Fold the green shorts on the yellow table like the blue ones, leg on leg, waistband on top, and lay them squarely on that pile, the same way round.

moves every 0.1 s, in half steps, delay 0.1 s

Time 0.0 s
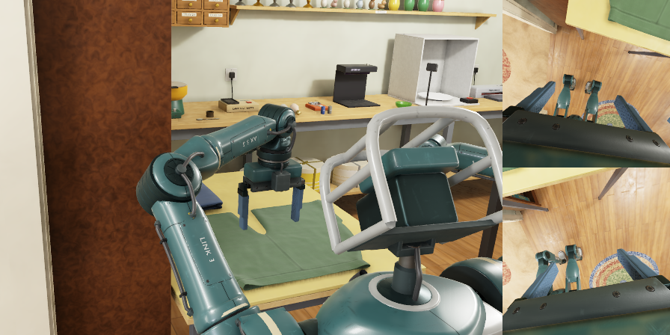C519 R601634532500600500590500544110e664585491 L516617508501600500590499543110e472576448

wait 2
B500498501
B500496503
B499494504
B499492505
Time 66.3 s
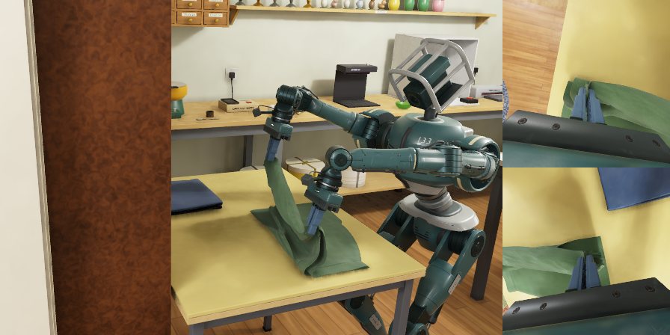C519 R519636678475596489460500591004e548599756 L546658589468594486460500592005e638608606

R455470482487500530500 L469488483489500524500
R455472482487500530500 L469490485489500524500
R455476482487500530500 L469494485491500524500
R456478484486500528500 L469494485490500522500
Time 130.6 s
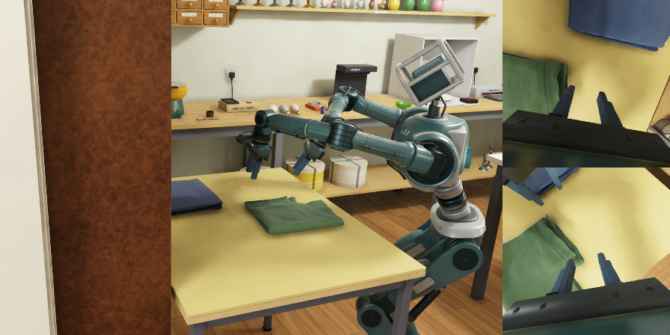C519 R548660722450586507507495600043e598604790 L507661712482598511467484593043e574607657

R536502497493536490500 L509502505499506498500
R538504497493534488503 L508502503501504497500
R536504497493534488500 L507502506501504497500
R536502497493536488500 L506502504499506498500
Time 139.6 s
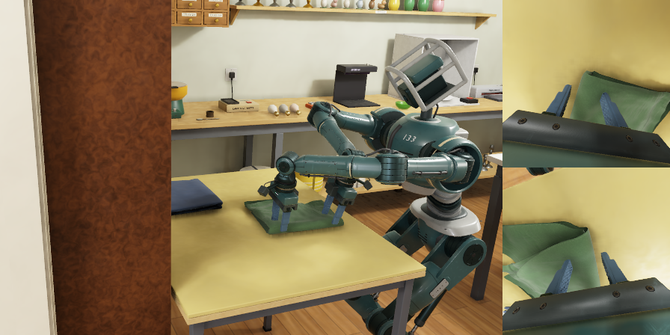C519 R573680663475597505540515410055e567609731 L530680647494599514460485590055e603617612

R500514500 L500514500
R500508500 L500508500
R500504500 L500504500
hold
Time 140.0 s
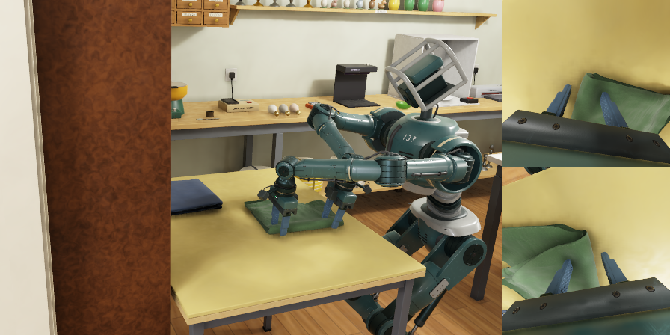C519 R573683663475597505541515410055e567610730 L530683647494599514460485590055e603619612

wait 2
R500502500 L500502500
R500504500 L500504500
L500504500
hold
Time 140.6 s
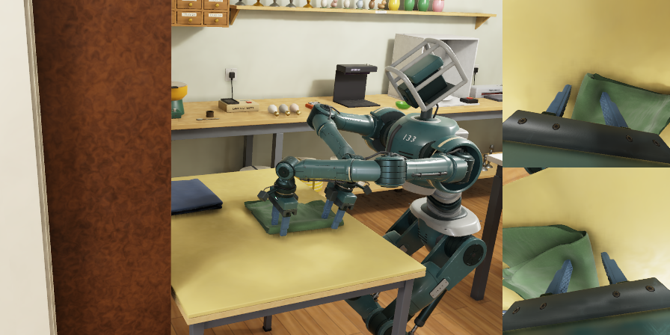C519 R573684663475597505541515410055e567611730 L530683647494599514460485590055e603619612

hold
R500502500 L500504500
R500506500 L500506500
hold
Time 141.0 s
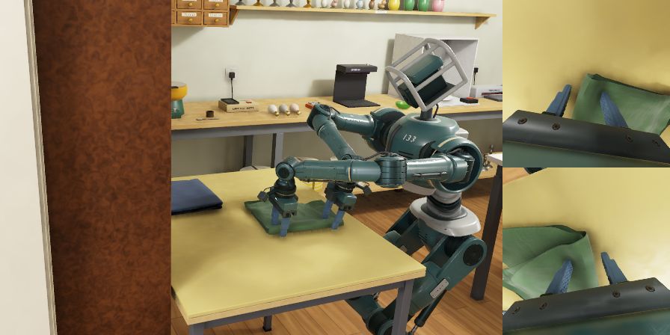C519 R573684663475597505541515410055e567611730 L530684647494599514460485590055e603619612

hold
hold
R500502500 L500502500
R500504500 L500504500
hold
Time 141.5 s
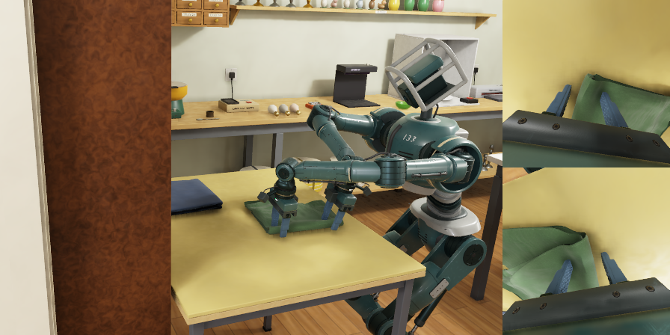C519 R573685663475597505541515410055e567611730 L530685647494599514460485590055e603620612

hold
L500502500
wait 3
R500504500 L500504500
R500506500 L500506500
hold
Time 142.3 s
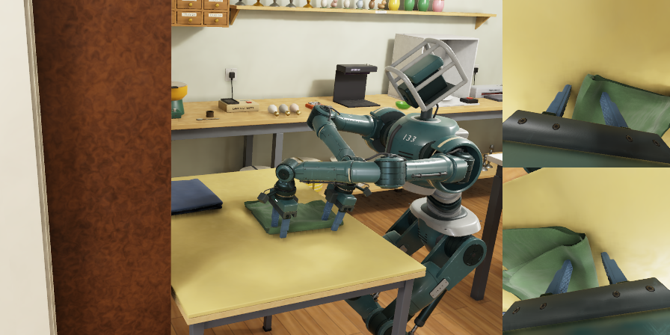C519 R573686663475597505541515410055e567611730 L530685647494599514460485590055e603620612

hold
L500504500
L500506500
L500508500
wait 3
R498502501500500500497 L499506503500500500497
R499502503500500500495 L499504503502500499495
R497502503
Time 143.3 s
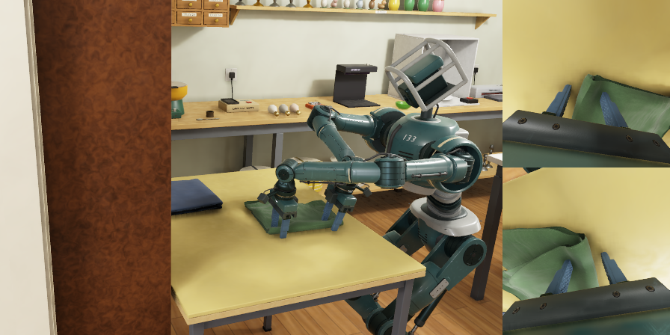C519 R573686663475597505541515410052e567611730 L530685647494599513460485590053e603620612

R497502503502500499497 L499504503500500500497
L499504503500500500500
R499502503503500501496 L499504503500500500496
R497502503 L499504503503500501500
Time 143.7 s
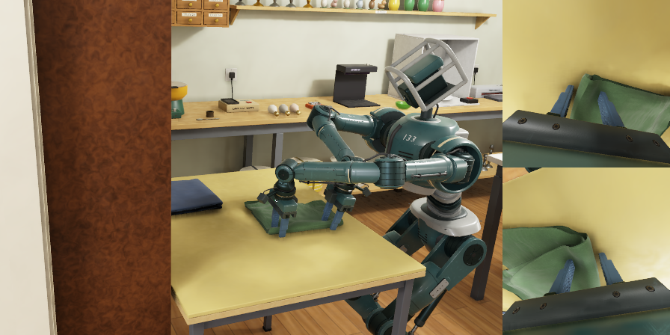C519 R572686663475597506541516410047e567611730 L530685648494599514460484590047e602620612

R499502503500500500497 L499504503503500501497
R497502503500500500500 L499504503
R497502503501500502497 L497504503500500500497
R497502503503500501500 L498504505
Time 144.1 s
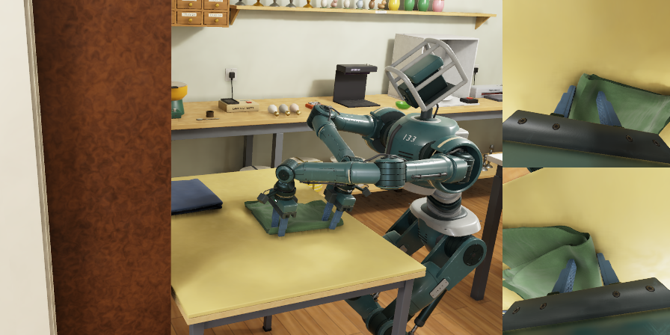C519 R572686664474596507540517410040e567611730 L529685648493598516460482590040e603621612

R499502503503500501497 L499504503502500499496
R497502503503502501500 L499504503503500501500
R497502503503500501496 L499504503503500501497
R497502503504500500500 L498504505504500500500
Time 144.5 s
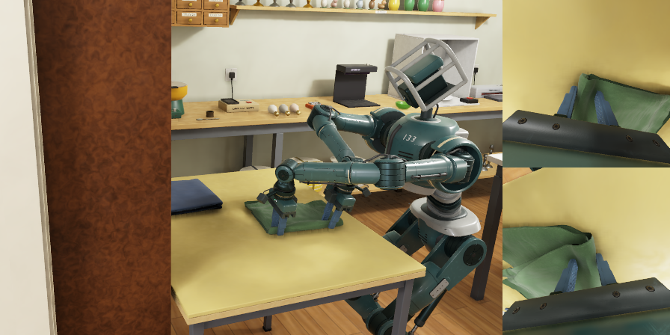C519 R572686665473596508540519410035e567611730 L529685649492598517460481590034e603621612

R498502505505500502496 L497504503504500500496
R498502505505500502500 L499504503505500502500
R498502505505500502496 L499504503503500503496
R497502503505500502500 L498504505505500502500
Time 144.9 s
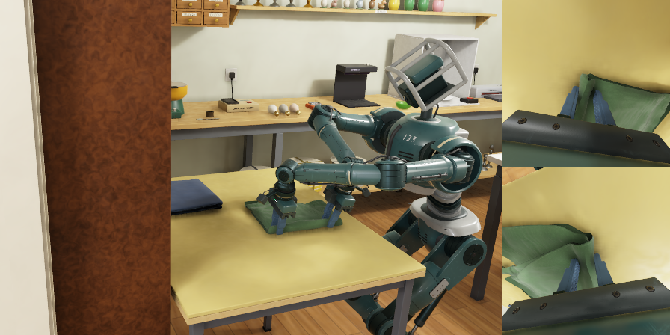C519 R571686666472595511540522411028e568611729 L529685650491597521461478589028e603622611

R497502503505500502490 L498504505505500502490
R496502506503500501490 L496502506503500501490
R497500508502500499491 L497504508500500500491
R496502506500500500491 L497504508500500500492
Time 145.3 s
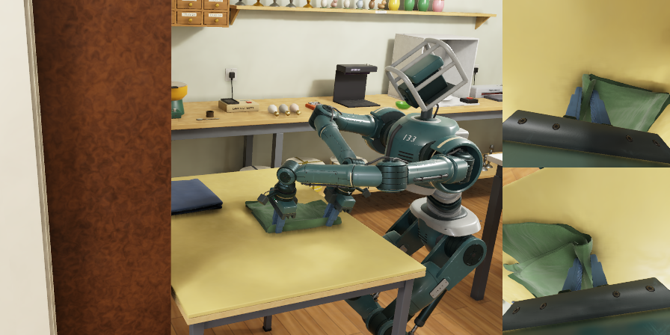C519 R571685666471595514539526412017e568610728 L528685651489597523461474588017e604622610

R499504503500500500495 L499506503500500500494
R500506500500500500495 L498506501502500499494
L500508500502500499495
L500510500499500498495
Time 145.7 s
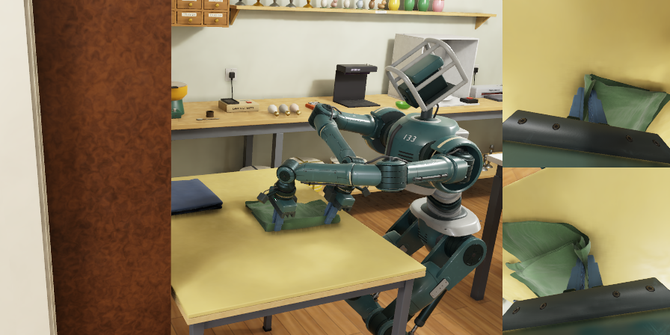C519 R571685667470594514539526412008e568610729 L528684652489597524461474588010e603622611

L500510500499500498495
L500510500499500498495
hold
hold
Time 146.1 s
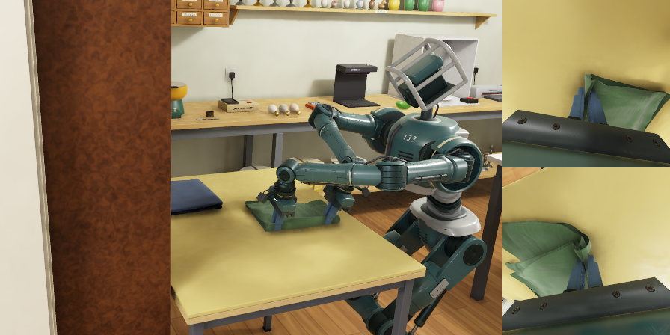C519 R571685667470594514539526412008e568610729 L528684652489596524461474588009e603622611

hold
R500504500 L500508500
R500502500502500499500 L500504500
R501496502 L500498500502500499500
R499488503503500501500 L500492500503500501500
R499480503503500501500 L498482501503498501500
R499474503505500502500 L497474503503498503500
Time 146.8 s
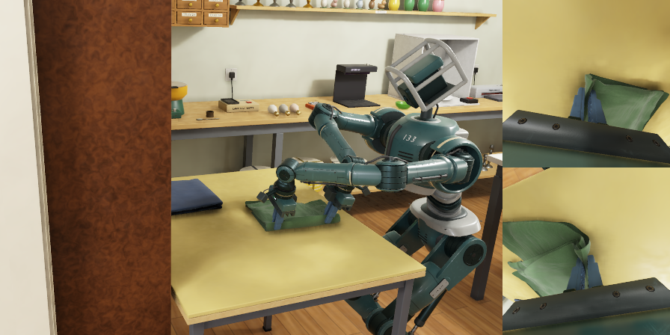C519 R571683667470594516539527412008e569609729 L528683652489596525461473588008e604622611

R498472505 L496470506505500502500
R498470505505500502500 L496470506
R496470506 L496468506503500501500
R499468507 L497466508e500478504
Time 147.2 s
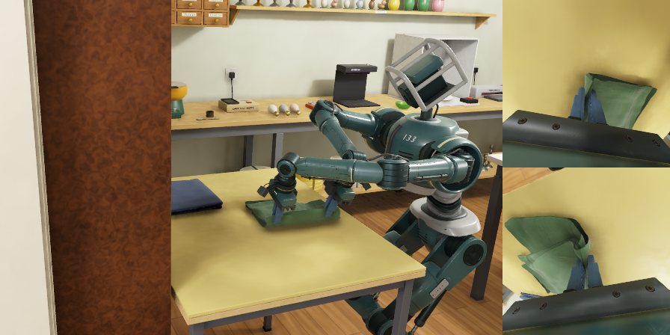C519 R570678668469593518539530413008e569606729 L527677653488595527461470587008e604620610

R498468510 L495466509
R496466511 L494466511
R494464511 L493464509
R494464511 L494462511
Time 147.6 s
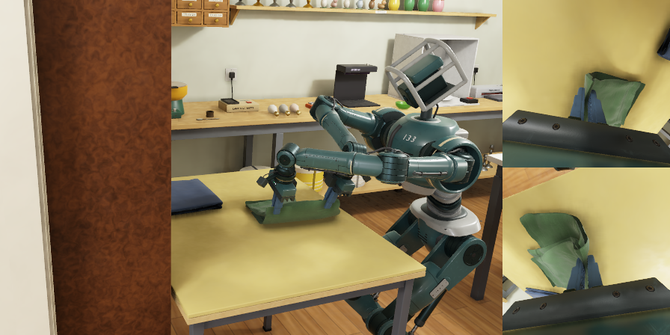C519 R569671670469593519539531413008e569602731 L527670655488595528461470587008e603616612

R495462513 L493462514
R496462515 L493462514
R496466515 L495466513
R495470513 L494470511
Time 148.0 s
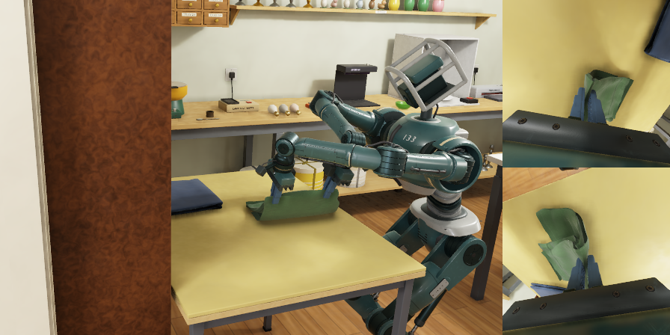C519 R568663673469593519539531413008e569598735 L525662657488595528461470587008e602612615

R497476508 L495478509
R498486505 L496486506
R499494503
hold
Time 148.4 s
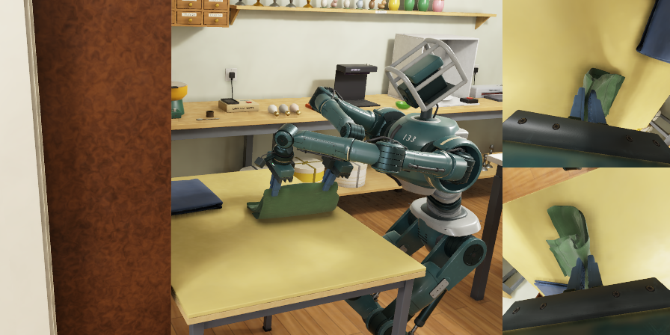C519 R567658675469593519539531413008e569596738 L525657659488595528461470587008e601610617

L500498500
hold
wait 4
R500498500
R501496502 L498496501
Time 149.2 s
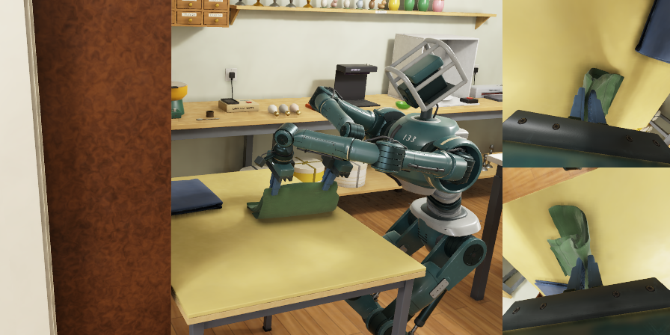C519 R567658675469593519539531413008e569596738 L524657660488595528461470587008e601610617

R499492503 L497492503
R500490504 L498490505
R499486507 L496488506
R499484507 L497484508501498502500
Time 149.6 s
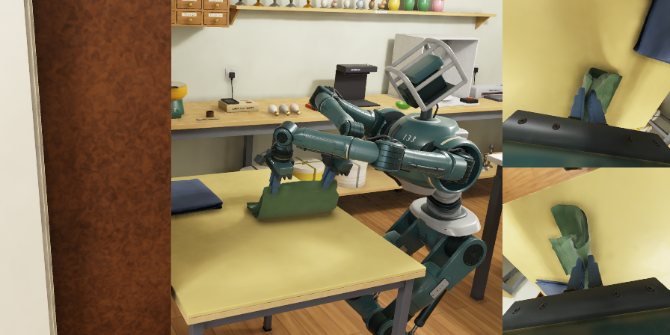C519 R567656676469593519539531413008e569595738 L524656660488595528461470587008e601610618

R497482508 L496480511
R498480510502498499500 L496478511
R497476512 L494478511
R495472513 L493474514
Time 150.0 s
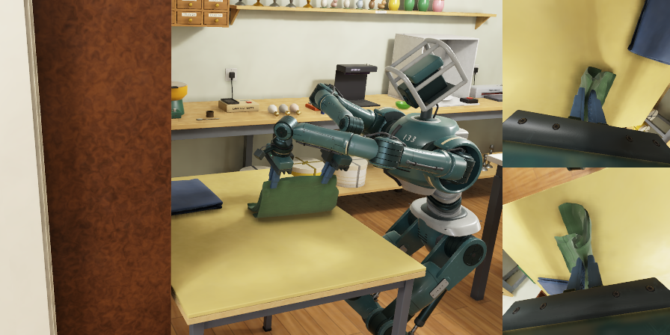C519 R566652678469593519539531414008e569593740 L523651663487595528461469587008e600608620

R495470513501498502500 L493470514502498499500
R496468515 L492468517
R494466516 L492466517501498502500
R495464518 L492464517
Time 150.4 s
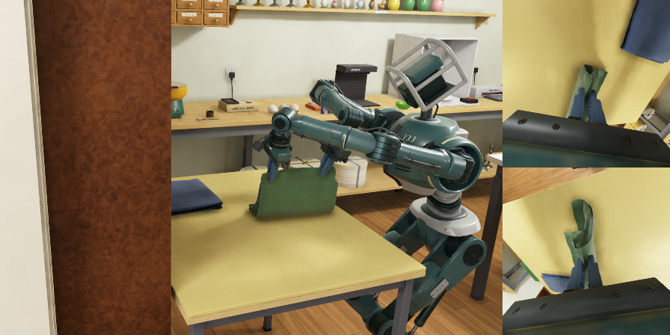C519 R565646680468593519540532414008e570591744 L522645666487595529460469586008e599606624

R494462520502498499500e512468523 L493460514501498502500
R494460520e519458524 L494460516
R496458521e517466523 L495458513501498502500
R494460522501498502500e510476524 L497460512501496502500
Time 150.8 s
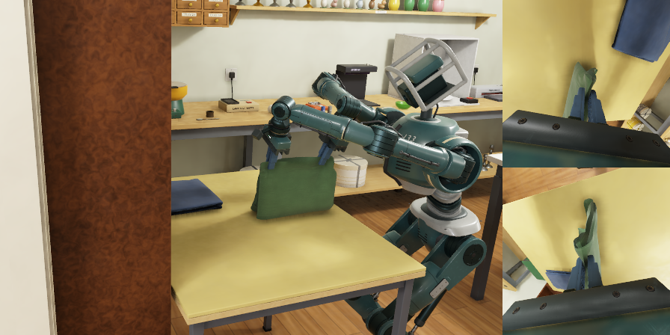C519 R563638685468593519541532415008e572585748 L521637669486595529459468586008e598602629

R494462522503494501500e515474524 L497460508503492501500
R494462522503488501500e520468526 L497462508503488501500
R494462522503484501500e516472528 L499464503503486503500
R494464522503482503500 L498464501503484503500
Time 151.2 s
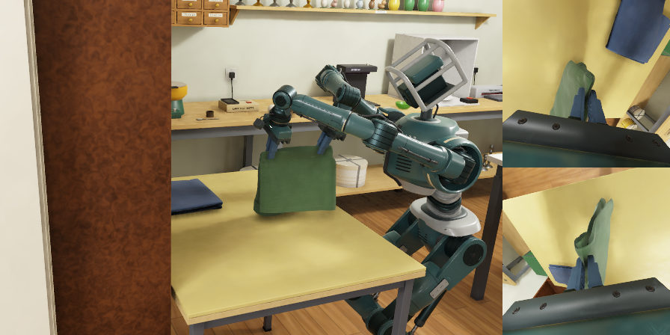C519 R562630689466592518545533417008e575579754 L520629671484594529454467582008e598599633

R494466520503482503500 L501466497503482503500
R491468519505482502500 L500466496503480503500
R486470519505482502500 L500470491502480504500
R486472517503482501500e511486526 L499472487503480503500
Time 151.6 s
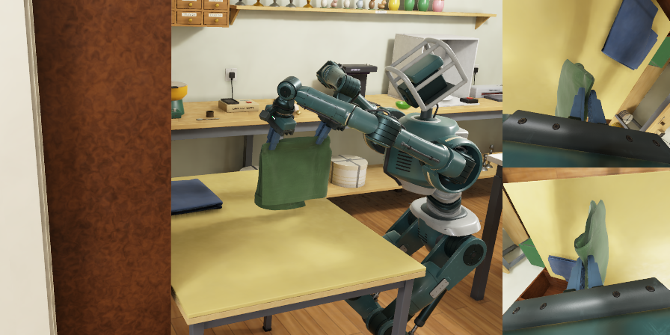C519 R560623693462591516555536425007e576576759 L521622671479593529445464575008e600595632

R483474516503482501500e518480527 L499474483503482503500
R480474513503482503500e514486522 L499476483503480503500
R474478511504480505500 L495480478502478505500
R469482509505476507500 L493482475504476509500
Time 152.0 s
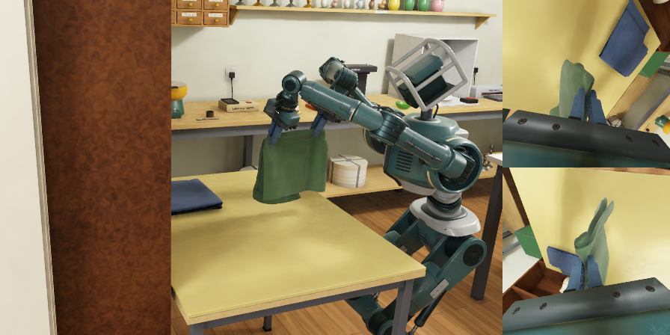C519 R556617696458590513564539433007e579573764 L521617668473592528436461566008e602593630

R463484505506472508500 L492484473505472511500
R460486502507472510500 L491486469505470511500e524484470
R455488502506472513500 L489488470505470511500
R451490502506472513500 L487492471505472511500
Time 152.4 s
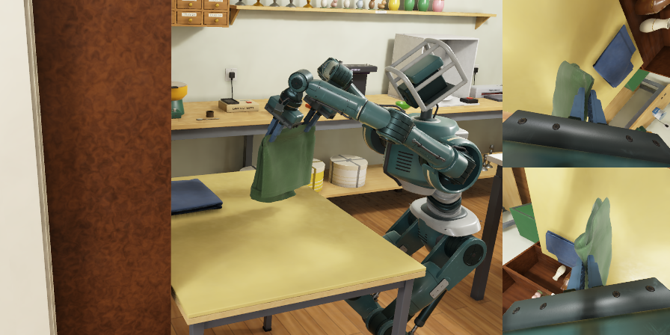C519 R548614697451587507573545448007e578574768 L519614663462589525427455552008e606590625

R447492499507470510500 L485494470505472511500
R444494496507470510500 L484494468505470511500
R442496497505472511500 L485496470505470511500
R442498497505472511500 L484498472506470513500
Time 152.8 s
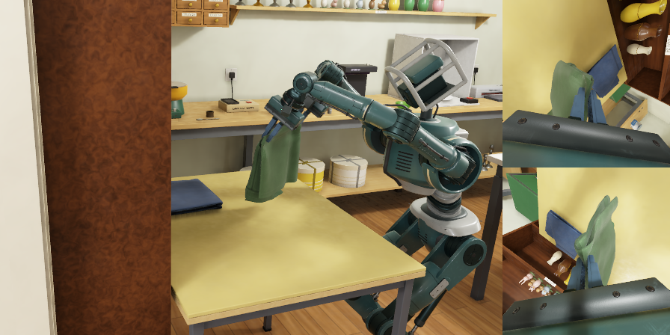C519 R537613697444583500578553466007e576577771 L516612657451585519422447534008e609588621

R438498499506472513500 L483498475506470513500
R438498499506472513500 L481498478505472511500
R436498499503472512500 L480498480503472512500
R436498499501472513500 L480500485501472513500
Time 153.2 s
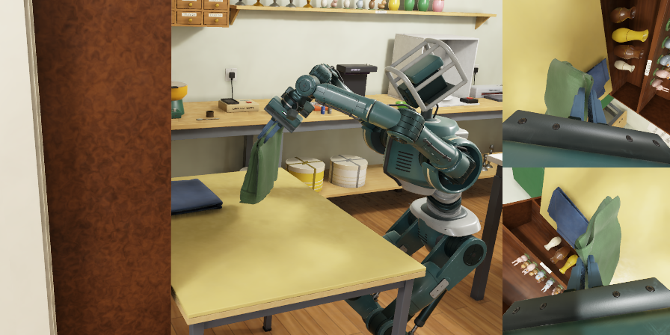C519 R524612696438578490579560484007e573581774 L512612653441580511422440516008e611588618

R435500500502472514500 L482500488499472513500
R435500502500472515500 L482500493497472514500
R436500504497472514500 L481500497497470514500
R437498506497474514500 L481500502497472514500
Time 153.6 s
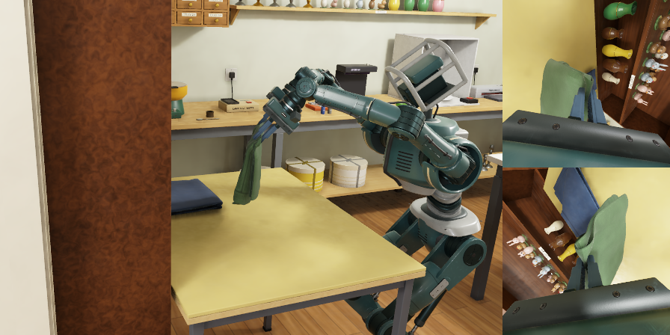C519 R511612696435572477574567500007e570586779 L508612651433574498426433500008e612586620

R439498505498474516500 L482498504497474514500
R441498504498476516500 L483498505497476514500
R446498506497478512500 L484498507497476512500e494484535
R450498506497478512500 L486500508498478512500
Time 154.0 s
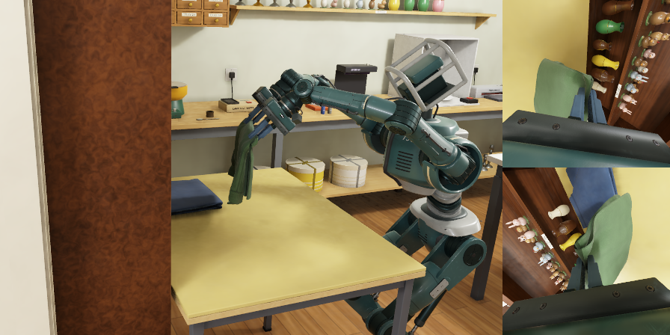C519 R499612697434566464566574512007e567592783 L504612652428567484434426488008e610583625

R455498507498480512500 L489498509498480510500
R459500505498482510500 L489498509498482510500
R463498505498484510500 L490498507497484508500
R469500505500486509500 L492498508499486507500
